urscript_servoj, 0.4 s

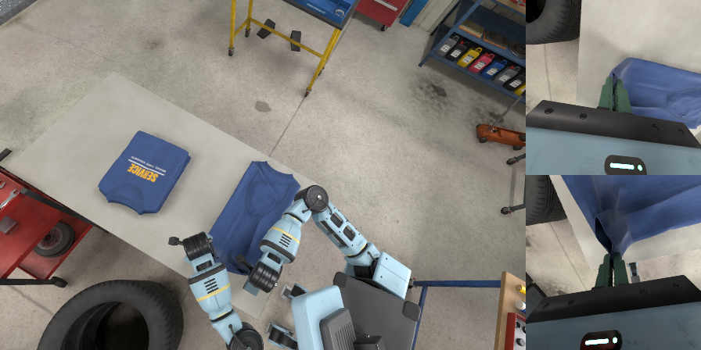R joints 131 21 -87 109 -79 93 -91, 428 -38 1001, 4 -1 -100, -1 -100 1, 5. L joints 127 -14 -89 24 -87 95 38, 648 -23 1002, 5 -2 -100, 1 -100 2, 5. Torso joints 386. Base. Camera 527 39 2043, 5 -40 -91, -88 -46 15
servoj([2.2836, 0.3637, -1.5252, 1.8994, -1.3836, 1.6261, -1.5871]) # right
rq_move(244) # right
servoj([2.2243, -0.2393, -1.5468, 0.4155, -1.5113, 1.6556, 0.6688]) # left
rq_move(244) # left
set_torso([0.386])
set_base([0.000, 0.000, 0.0000])

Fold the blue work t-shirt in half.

servoj([2.2840, 0.3668, -1.5240, 1.9042, -1.3834, 1.6253, -1.5853]) # right
rq_move(241) # right
servoj([2.2253, -0.2369, -1.5469, 0.4241, -1.5115, 1.6561, 0.6749]) # left
rq_move(240) # left
set_base([0.001, -0.038, -0.0001])
